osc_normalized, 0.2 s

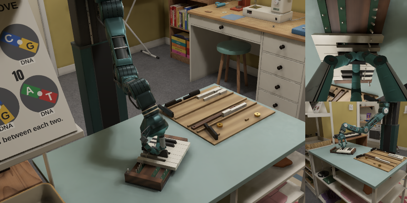R 619 -176 64, -8 5 -100, -100 -3 7, 6, tips 0 -8 152, 6 4 152, -17 10 153. Base. Camera 1498 -779 836, -73 50 -47, 59 80 -6

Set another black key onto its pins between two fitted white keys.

[0.000, 0.000, 0.000, 0.000, 0.000, 0.000, 0.88, 0.000, -0.066, 0.010, 0.067, 0.033, 0.015, -0.031, 0.018, 0.010, 0.000, 0.000, 0.000]
